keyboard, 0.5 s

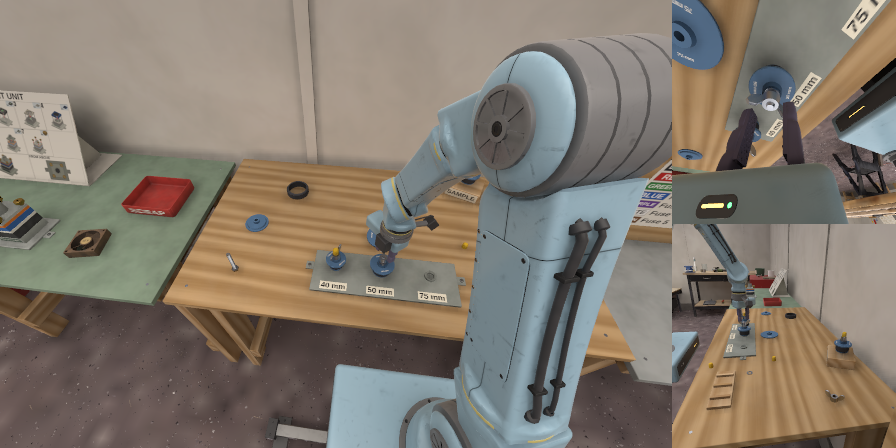R 129 555 379, 0 100 -1, 55 -1 -84, 32. Base. Camera 653, 0 76 66, 100 0 0

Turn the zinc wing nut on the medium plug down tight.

> a1 f8 s1 e6
